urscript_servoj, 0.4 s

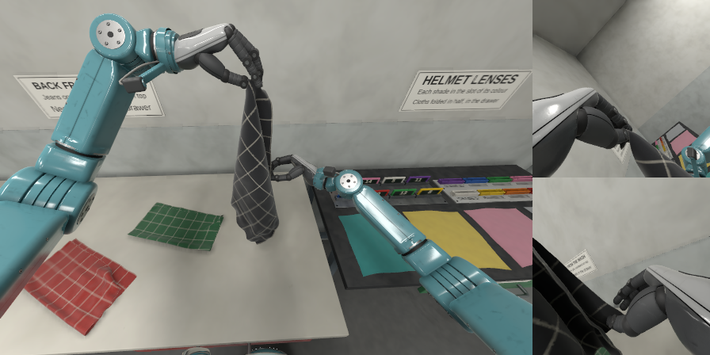R joints 39 25 -39 84 97 -33 18, 548 -16 1128, -10 95 -29, 98 14 14, 20, tips 15 29 124, 21 64 125, 4 64 125. L joints 74 24 -33 84 115 -66 -37, 487 22 1401, 4 -74 -67, -3 67 -74, 0, tips 14 -43 124, 21 -51 125, 6 -51 126. Torso joints 438. Base. Head 0 42. Camera 115 0 1501, 74 0 -67, 0 -100 0
servoj([0.6891, 0.4379, -0.6788, 1.4691, 1.6893, -0.5696, 0.3081]) # right
rq_move(203) # right
set_thumb([0.015, 0.029, 0.124]) # right
set_index([0.021, 0.064, 0.125]) # right
set_middle([0.004, 0.064, 0.125]) # right
servoj([1.2935, 0.4159, -0.5687, 1.4660, 2.0013, -1.1451, -0.6424]) # left
rq_move(255) # left
set_thumb([0.014, -0.043, 0.124]) # left
set_index([0.021, -0.051, 0.125]) # left
set_middle([0.006, -0.051, 0.126]) # left
set_torso([0.438])
set_base([0.000, 0.000, 0.0000])
set_head([-0.0002, 0.7356])

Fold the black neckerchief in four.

servoj([0.6871, 0.4387, -0.6874, 1.4833, 1.6724, -0.5583, 0.3282]) # right
rq_move(206) # right
set_thumb([0.015, 0.030, 0.124]) # right
servoj([1.2937, 0.4155, -0.5684, 1.4648, 2.0022, -1.1462, -0.6434]) # left
set_thumb([0.019, -0.071, 0.110]) # left
set_index([0.019, -0.033, 0.116]) # left
set_middle([0.005, -0.041, 0.120]) # left
set_head([-0.0001, 0.7384])
